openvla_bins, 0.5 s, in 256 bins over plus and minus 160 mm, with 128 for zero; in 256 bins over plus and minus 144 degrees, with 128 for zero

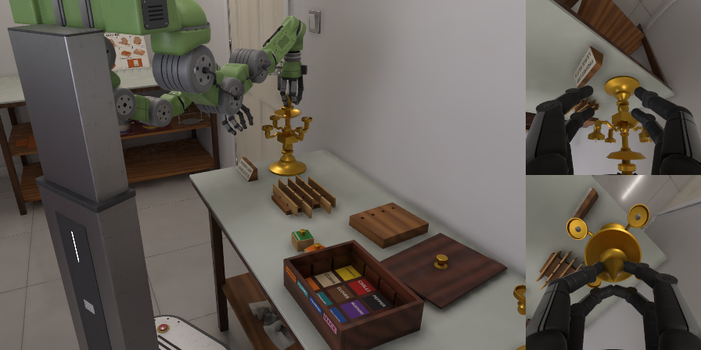R 107 -267 1640, 3 91 42, 40 -39 83, 22, tips 18 -19 146, 18 20 146, -18 5 140, -18 -5 141. L -80 -187 1748, 51 86 9, 50 -38 78, 58, tips 18 37 147, 18 -37 147, -18 -37 147, -18 37 147. Base. Camera 1495, -2 -91 -42

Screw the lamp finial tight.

116 132 121 129 176 150 16 128 128 128 128 128 128 128 128 128 128 128 128 128 128 128 128 128 128 118 128 128 128 128 128 128 128 128 128 128 128 128 128 128 128
